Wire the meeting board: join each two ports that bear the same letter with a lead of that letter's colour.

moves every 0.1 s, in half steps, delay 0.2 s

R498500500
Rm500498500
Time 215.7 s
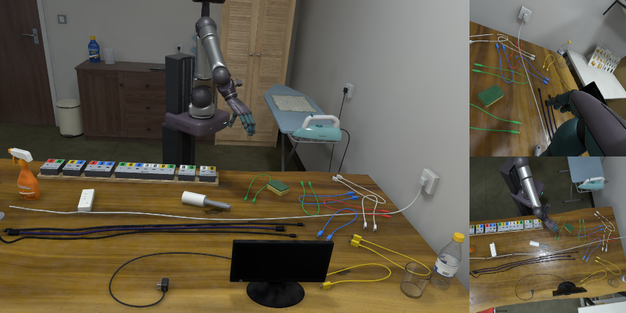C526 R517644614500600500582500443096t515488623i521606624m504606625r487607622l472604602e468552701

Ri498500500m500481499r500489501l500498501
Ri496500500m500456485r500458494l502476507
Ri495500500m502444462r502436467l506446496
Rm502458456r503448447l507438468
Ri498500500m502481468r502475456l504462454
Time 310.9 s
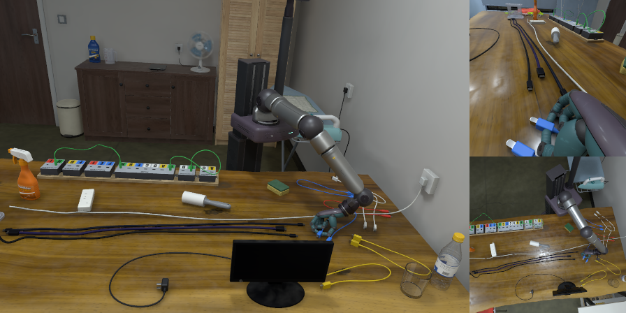C526 R603727543473585455414500551003t518533606i518558608m506544563r490541557l478541552e587629592

R498496502t500509496i502490495m500500501r499501500
R496486502t501517491i503484490l500500501
R494468508498502498500t503522486i505479485
R487440523494506494500t503522486l501500500e471434490
R478416543491510490500t503523486i504478484m500500499r500501499l500500499e451400489
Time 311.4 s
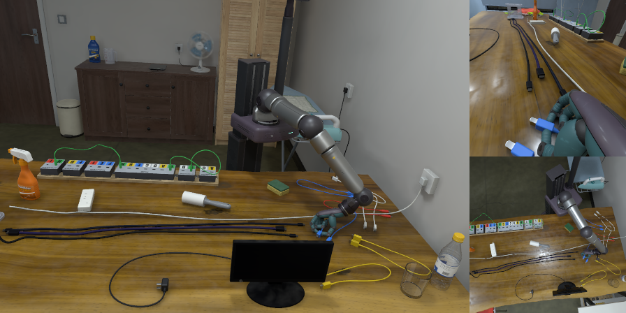C526 R602726543473585455414499551003t517534606i519558608m506545564r490542557l478542552e586626592

R466398568487514487500e434372494
R459390586483520483500e424362504
R451388599481524481500
R448392605481528479500
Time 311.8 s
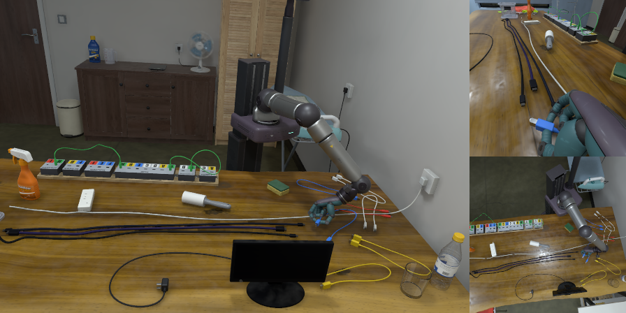C526 R599712551475584451417508556002t517534607i518558609m506545563r490543556l478542551e576606590

R440398607479532477500
R428406606477538475500
R411418599475546473500e401378567
R397430590472554471500e396388580
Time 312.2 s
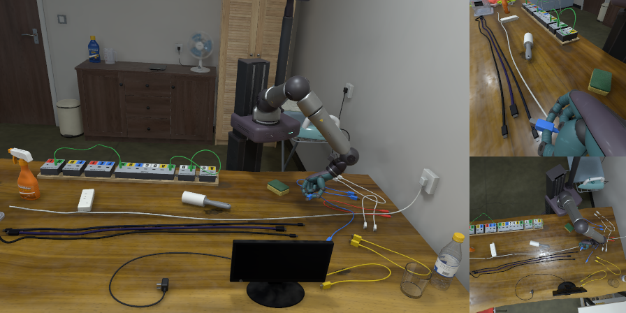C526 R589693569477580444430526566002t517534607i518558609m506545563r490543556l478542551e562581598

R388444578472558471500e399398590
R385454566472562471500e409406601
R383464556473562473500e420416606
R382472548473564473500
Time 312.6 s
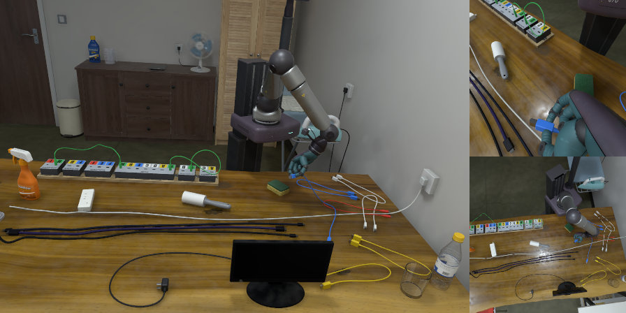C526 R571681584472574439459549577002t517534607i518558609m506545563r490543556l478542551e544562613

R382478542473564475500
R384484538471566478500
R386486534471564480500
R387490530471564480500
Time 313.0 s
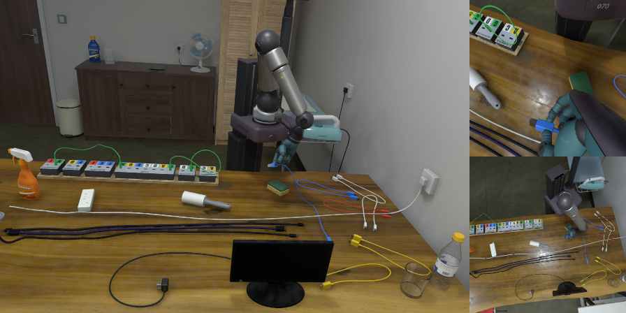C526 R550676592459569440499565576002t517534607i518558609m506545563r490543556l478542551e534550633

R387492526471564480500
R387494522471566482500
R385496520469566484500
R385498520469564484500
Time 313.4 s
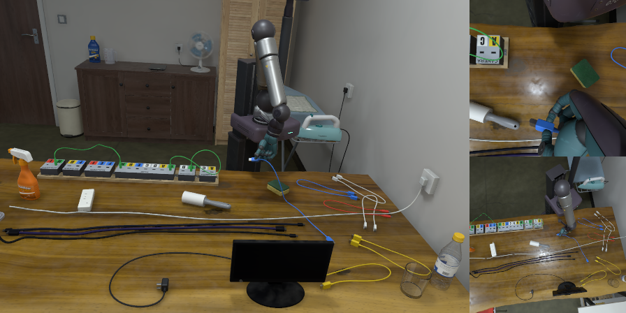C526 R530674598445565447535575556002t517534607i518558609m506545563r490543556l478542551e533544649

R383500518467564484500
R385500518467564486500
R389500516465564488500
R393502516465562488500
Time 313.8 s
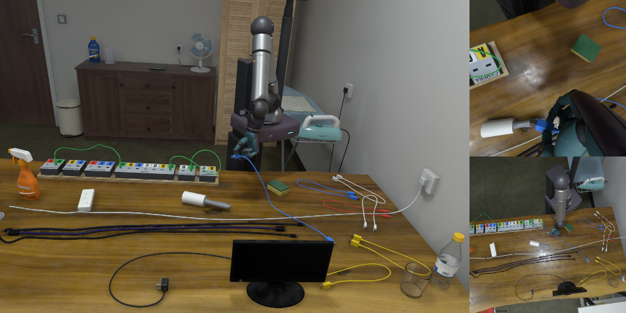C526 R509674601433562460559578521002t517534607i518558609m506545563r490543556l478542551e531543656

R391502516461562488500
R387504518459562490500
R389504520460560492500
R391506518460560492500
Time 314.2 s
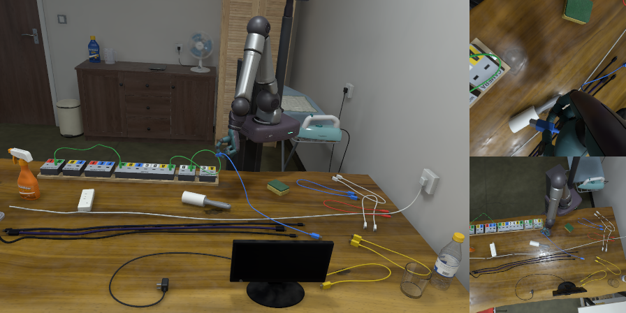C526 R489674605424560475565573480002t517534607i518558609m506545563r490543556l478542551e526544657

R391508520456558492500
R387510520454556494500
R385514524450554497500
R391516524452550499500e433536478
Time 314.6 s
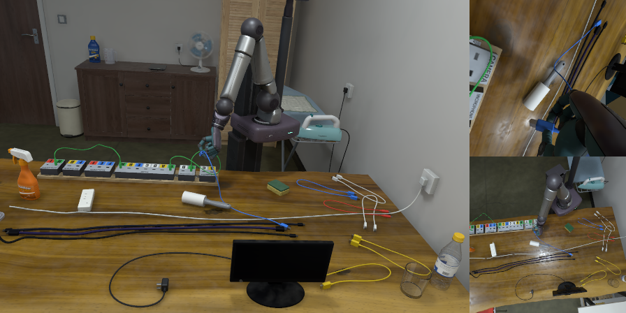C526 R466676609420560489551557436002t517534607i518558609m506545563r490543556l478542551e517547656

R411516521458542500500e442536473
R437514513468532502500e456530472
R466508508e475520483
R488504505492508502500
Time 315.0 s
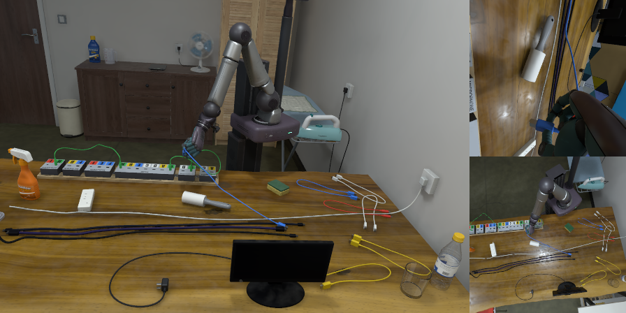C526 R451678613419559495533538413002t517534607i518558609m506545563r490543556l478542551e507553652

hold
hold
R502498500500500500500
hold
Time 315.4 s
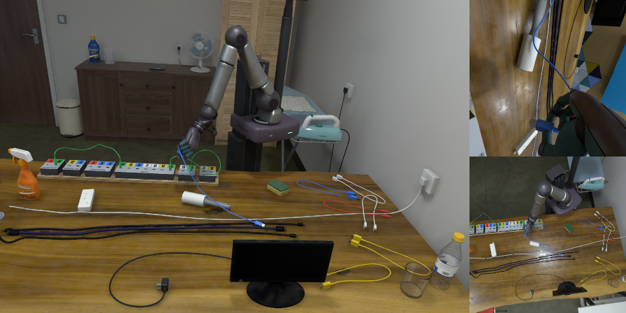C526 R448679613418557496527533410002t517534607i518558609m506545563r490543556l478542551e505554651

hold
B498499500
B491493500
B480484500
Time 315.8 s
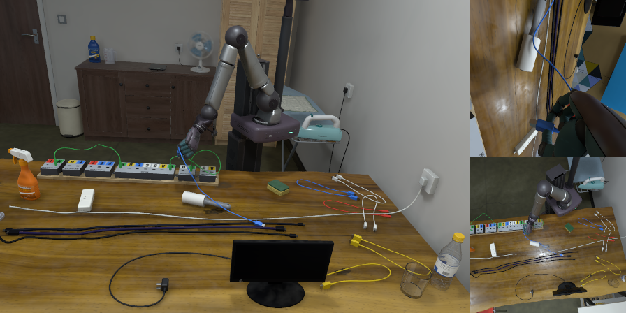C526 R448679613418558496527533410002t517534607i518558609m506545563r490543556l478542551e505554651

B468474500
B459468500
B454464500
B454464501
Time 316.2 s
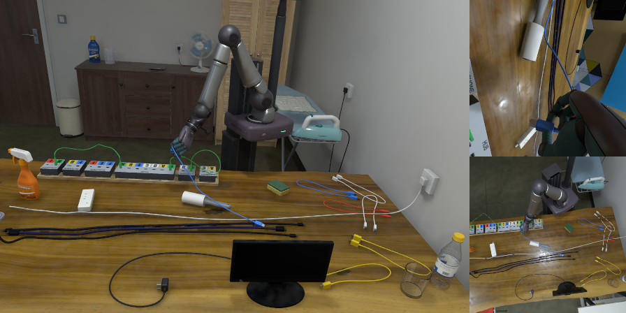C526 R434679619418557496527533410002t517534607i518558609m506545563r490543556l478542551e491554657

B458467501
B466473500
B477481500
B490491500
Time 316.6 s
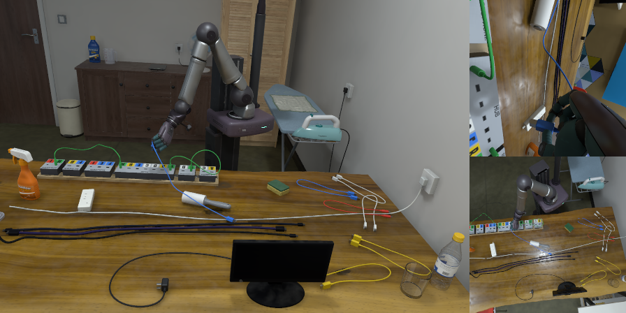C526 R412679627418558496527533410002t517534606i518558609m506545563r490543556l478542551e470554665

hold
hold
hold
hold
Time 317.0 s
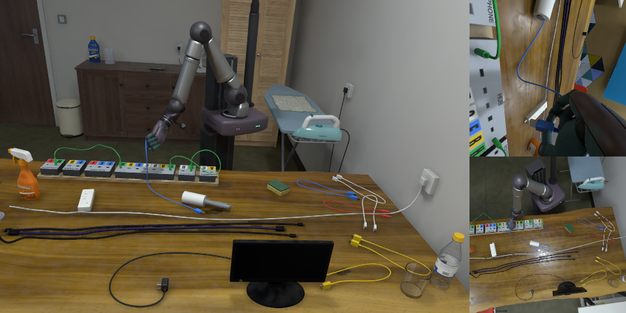C526 R410679627418557496527533410002t517534606i518558609m506545563r490543556l478542551e467554665

hold
hold
hold
R469522512480516501500e461532480
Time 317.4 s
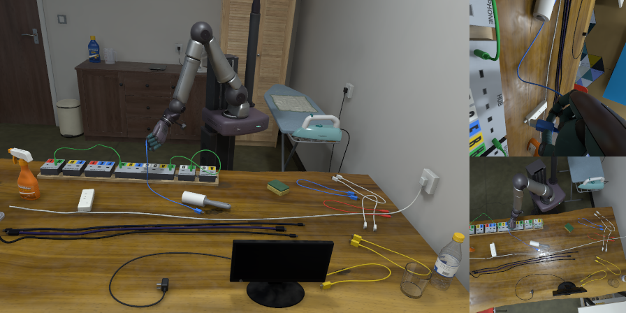C526 R409679628418558496527533410002t517534606i518558609m506545563r490543556l478542551e467554665

R435548526460530504500e420570460
R418582536450536505500e385614444
R426598536452532507500e381640444
R451600527466522506500e400634457
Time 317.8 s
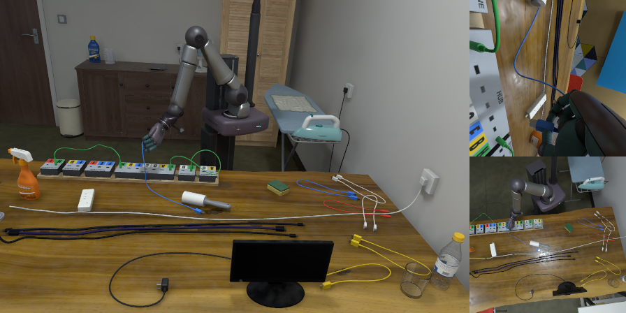C526 R398688632417556497512513401002t517534606i518558609m506545563r490543556l478542551e456564660

R475588517478512505500e430614464
R492556508e463572476
hold
hold
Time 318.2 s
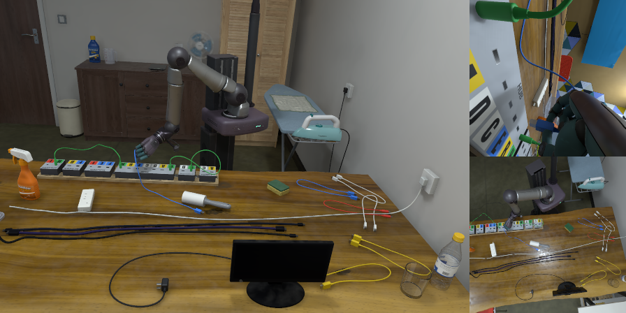C526 R393702635416554497504500400002t517534607i518558609m506545563r490543556l478542551e441584653

hold
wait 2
R502498498
R506498498
hold
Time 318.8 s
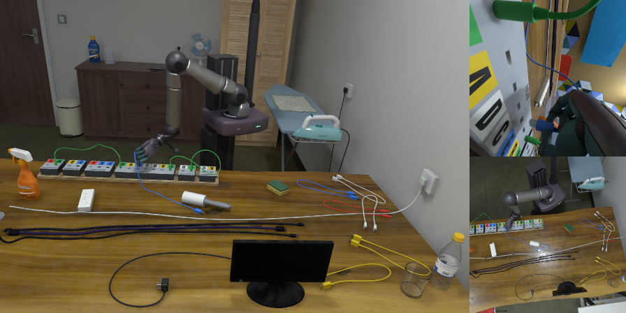C526 R393703635415553497504500400002t517534607i518558609m506545563r490543556l478542551e441585653

hold
R502498500
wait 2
R500504504498496498500
R500510506498492496500
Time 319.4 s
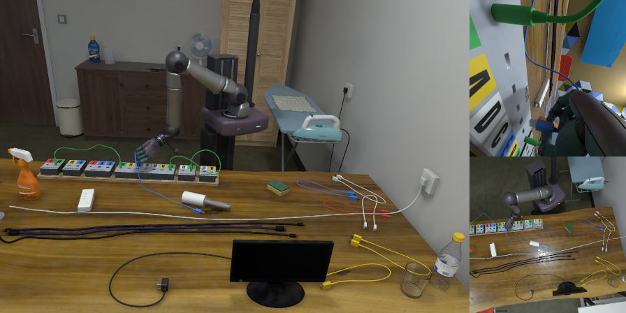C526 R394703634415553496504500400002t517534607i518558609m506545563r490543556l478542551e441585653

R500516508498492496500
R502518506e492522492
R502516504498498498500e497522480
R502512500e503520474
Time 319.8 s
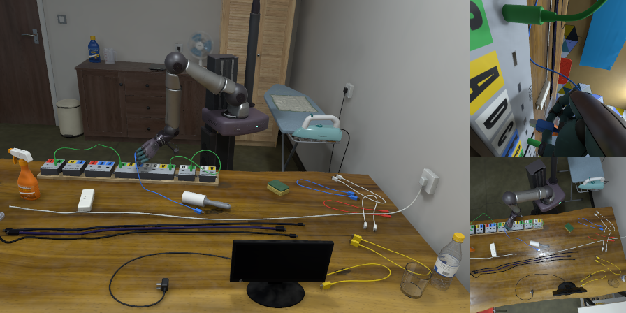C526 R394705635417555493508499400002t517534607i518558609m506545563r490543556l478542551e439588654

R502510500
R502508502
R502510502
R502512504
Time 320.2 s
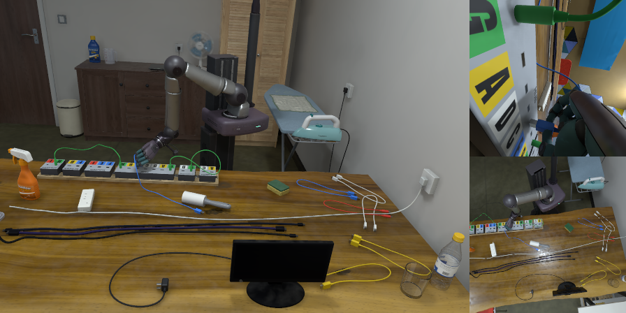C526 R394707635417555492508498400002t516534606i518558609m506545563r490543556l478542551e440590650

hold
hold
hold
hold
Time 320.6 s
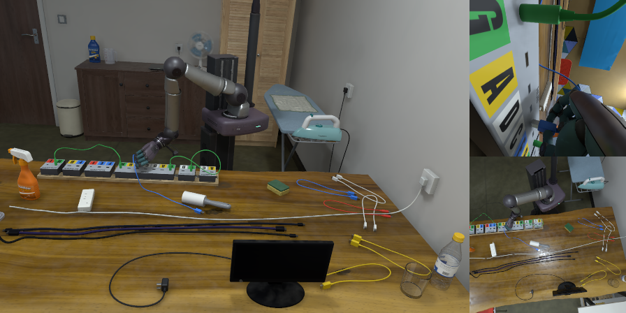C526 R393708635417555492508498400002t515534606i518558609m506545563r490543556l478542551e439591650

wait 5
R502498502
R502494500500500502500
R502494500495500512500
R502494500491498523500
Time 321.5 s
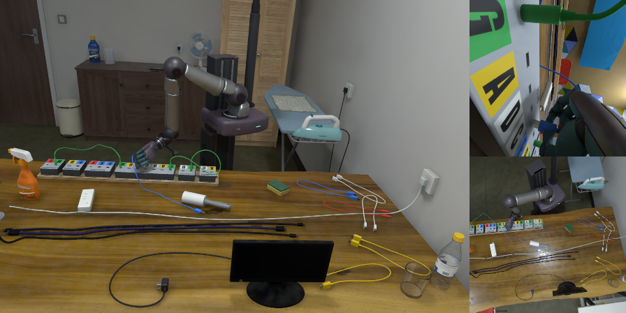C526 R394708635417555492508498400002t515534606i518558609m506545563r490543556l478542551e439591650

R504498502491498521500
hold
R502502500
R502506500
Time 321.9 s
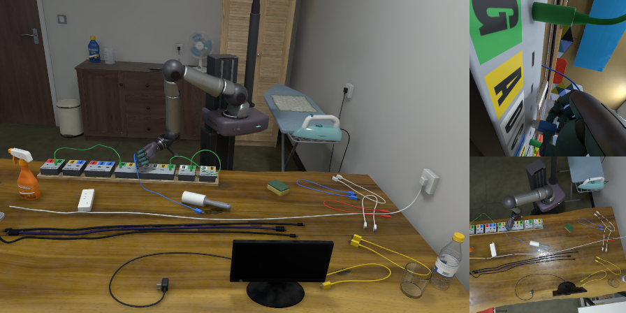C526 R394707635412546489510495401002t515534606i519558609m506545563r490543556l478542551e437596650

R502508502
R502506502
R500504502
R502504502
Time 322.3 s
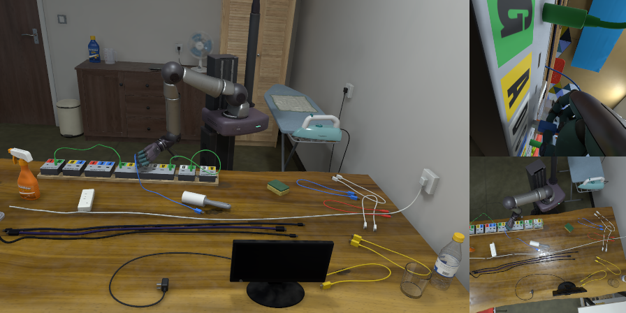C526 R394708635412546488510494401002t515534606i519558609m506545563r490543556l478542551e437597650

R502504502
hold
hold
R502504502
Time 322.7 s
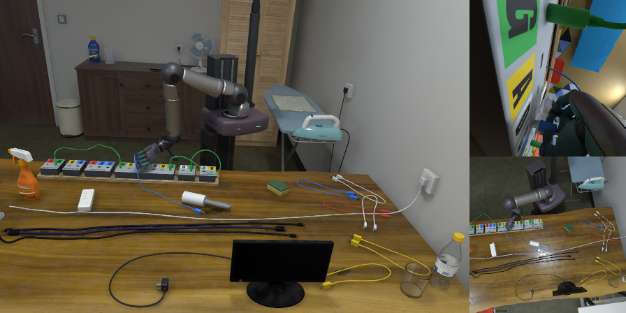C526 R394708635412545488510494401002t515534606i519558609m506545563r490543556l478542551e436598650

R502506504500502500500
R502510504
R502512504
R502514504
R502514502
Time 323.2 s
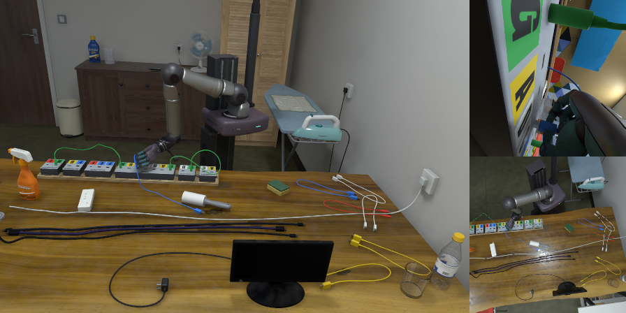C526 R394709635412545489509494401002t515534606i518558609m506545563r490543556l478542551e436599650

R502514504
R502516504
R502512504
hold
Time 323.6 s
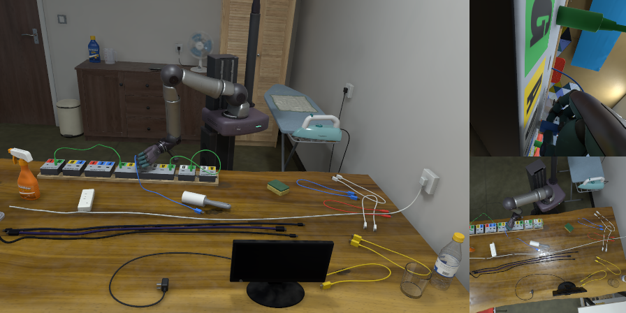C526 R393711635411545489509493401002t515534606i518559609m506545563r490543556l478542551e436600650

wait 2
R502502502t503512494i502487493
R500500500t501500500i500499500
R500498500t500498500i500502500
R500496500502500498500t500495501i500504500
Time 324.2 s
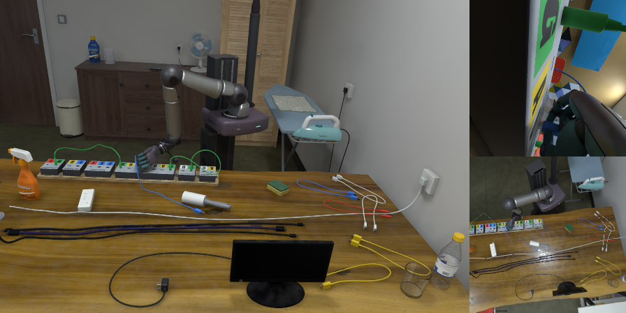C526 R394711635412545489509494401002t514534606i518559609m506545563r490543556l478542551e436600650

R500490500503500488500t500493500i499508499m500499503r500499502l500500501
R498480498507502474500t502494500m500499506r500500504l500500503
R498472498508504466500t503499500i500503499r500499504l501499504
R498470498510504461500m500500506r501497504l501498506e535414518
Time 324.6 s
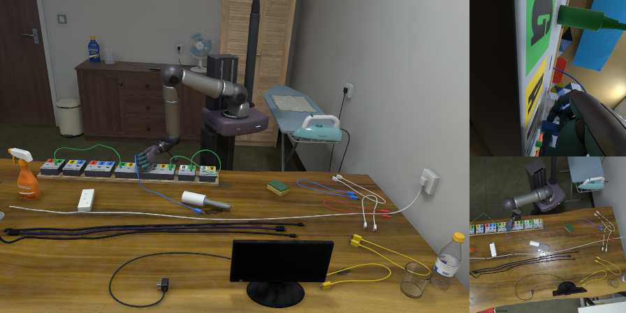C526 R393710635414549490509495401011t514528607i518564609m506544564r490542557l477542552e437596650

R498472498510504459500t501502500m500500506r500497504
R496472500510504461500i500499500r500498504
R498480500507504474500
R500488502m500500501r500500503l501500501
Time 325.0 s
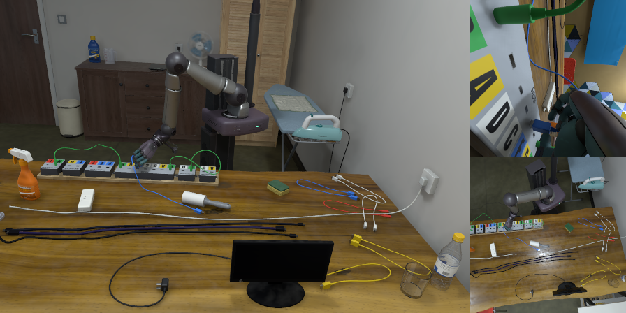C526 R393706635427569495506499400011t517529607i518566608m506543572r490540563l478540558e443582653

Rr500501503
Rr500501503
Rr500501503
hold
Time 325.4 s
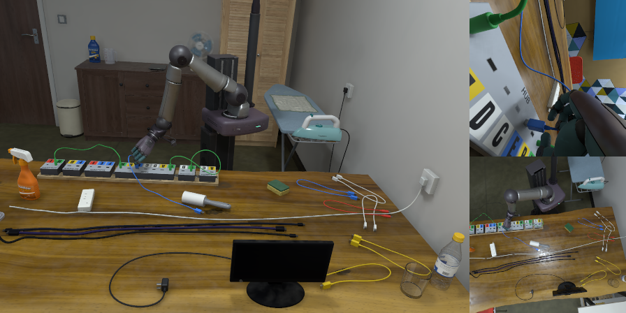C526 R393705635433575498504501400010t517529607i518565608m506543574r490540566l479540559e445579654

Rr500501500
Rr500500498
Rt500503500i500496500
R498498498t500505500i500495500
R494498496i501495500
R494498496i501495500
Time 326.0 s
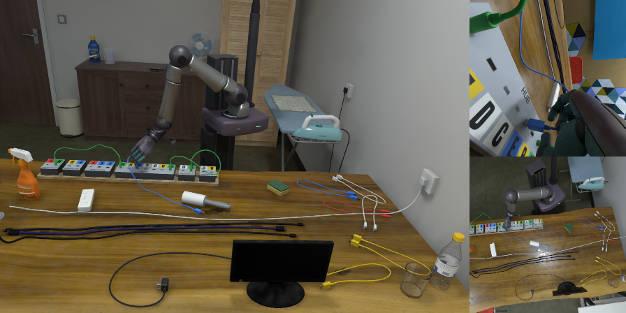C526 R393705635433575498504500400007t517531607i518563608m506543574r490540567l479540559e445579654

Ri501495500
Rt500501500i500495500
Rt500502500i500495500
Rt500503500i500495500
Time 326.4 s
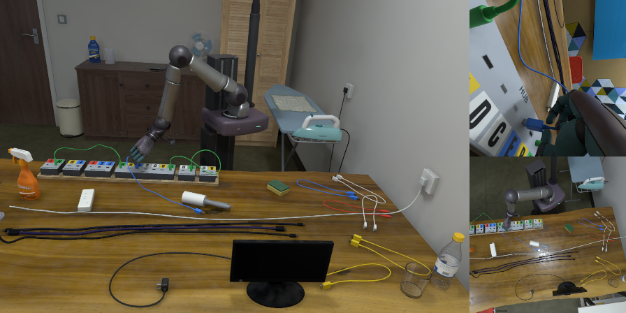C526 R392704634433575498504500400001t517534607i519557608m506543574r490540566l479540559e445579654

Rt501503500i501495499
R504500502t501500499i501498499
R508504504t501505497i501494496m500500499r500500498l500500499
R510508505t501509495i502490494m500500497r500500497l500500497
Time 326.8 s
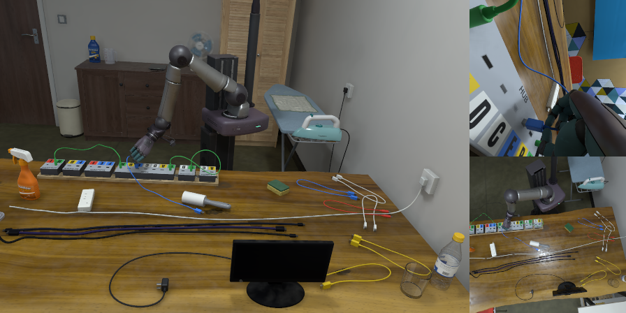C526 R392704634433574497504500400000t517536607i519554609m506543574r490540566l479540559e445579654

R508512506t501512494i502489493
R506514504m500500497r500500497
R502518504m500500497r500500497l501501498
R502520506t502511494m500500497l501501498
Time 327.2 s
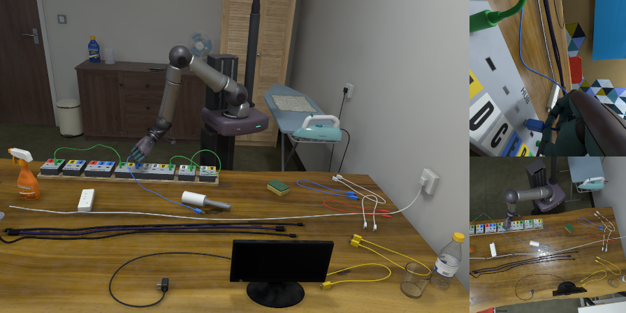C526 R393705635433574497504500400000t517536606i519553607m506543570r490540563l479540556e444580654

R502524506m500500497r500500497l501501498
Rm500500497l500500498
R504522508i502489495m500500497r500500497l500500498
hold
